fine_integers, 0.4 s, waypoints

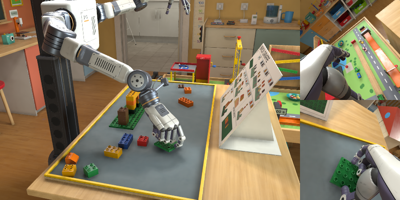R 663 -589 25, 0 0 -100, 88 -48 0, 35, tips 15 13 112, 16 81 113, 6 44 68, -10 41 61, -21 40 55. L 538 301 337, 0 0 -100, -100 0 0, 96, tips 15 12 123, 21 -106 124, 4 -106 125, -13 -107 122, -28 -104 102. Camera 807 -1339 517, -24 88 -40, 97 25 -1
66325,-58857,2506,26973,16042,16,3492,1541,1267,11200,1558,8133,11313,610,4387,6822,-966,4091,6066,-2129,4010,5495,53776,30144,33683,22216,-22206,-6,9600,1510,1198,12309,2108,-10567,12423,400,-10622,12529,-1252,-10687,12155,-2813,-10439,10221

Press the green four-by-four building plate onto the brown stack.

66321,-58956,3666,26985,16034,13,2026,1564,2358,10993,1629,7021,11003,665,4489,6482,-1066,4270,5742,-2148,4140,5174,53781,30148,33668,22213,-22212,-8,9600,1510,1198,12309,2108,-10567,12423,400,-10622,12529,-1252,-10687,12155,-2813,-10439,10221
